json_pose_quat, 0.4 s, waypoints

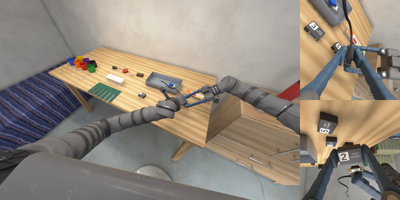R 572 -153 893, -7 74 -67, -99 -14 -5, 54. L 553 -100 942, 79 -37 -49, 6 -74 67, 14. Camera 96 14 1423, 64 12 -76, 18 -98 0
{"right": {"position": [0.572, -0.153, 0.893], "rotation": [0.285, -0.695, 0.592, 0.293], "gripper": 0.054}, "left": {"position": [0.553, -0.100, 0.942], "rotation": [0.310, 0.842, 0.186, 0.402], "gripper": 0.014}}

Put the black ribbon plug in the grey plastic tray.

{"right": {"position": [0.555, -0.163, 0.878], "rotation": [0.200, -0.832, 0.476, 0.204], "gripper": 0.044}, "left": {"position": [0.615, -0.052, 0.940], "rotation": [0.215, 0.889, -0.003, 0.404], "gripper": 0.000}}
